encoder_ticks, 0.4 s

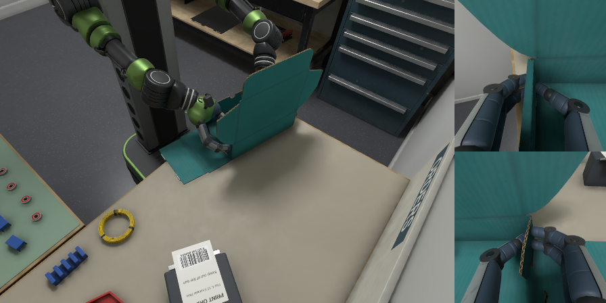R joints -5 -16 93 73 -37 27, 533 -127 861, 88 0 -48, -2 -100 -3, 0, tips 0 -7 144, 12 9 141, -12 7 141. L joints -11 -10 93 47 -44 46, 553 98 854, 81 2 -58, -11 -98 -18, 4, tips 0 15 141, 12 -8 148, -12 -4 147. Torso joints 709. Base. Camera 885 -462 1447, -45 43 -78, 67 74 2
1987,1866,3105,2877,1627,2350,0,0,-7,144,12,9,141,-12,7,141,1926,1930,3109,2579,1551,2573,4,0,15,141,12,-8,148,-12,-4,147,709,0,0,2048

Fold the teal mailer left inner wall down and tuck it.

1985,1867,3105,2877,1629,2349,0,0,1,140,12,0,137,-12,1,139,1929,1928,3076,2627,1583,2503,0,0,5,138,12,11,139,-12,13,138,708,0,0,2048
